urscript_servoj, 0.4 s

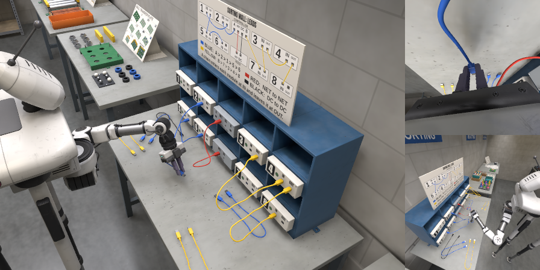R joints -82 72 85 122 -94 -80 36, 651 48 76, 13 -45 -88, 96 27 0, 14. Torso joints 606. Base. Camera 176 -976 1173, 39 68 -62, 87 -50 0
servoj([-1.4356, 1.2587, 1.4883, 2.1271, -1.6341, -1.4034, 0.6341])
rq_move(223)
set_torso([0.606])
set_base([0.000, 0.000, 0.0000])

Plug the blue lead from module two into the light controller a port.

servoj([-1.3658, 1.4061, 1.2344, 2.1016, -1.8568, -1.5182, 0.5368])
rq_move(255)
set_torso([0.610])
set_base([0.000, 0.000, -0.0001])
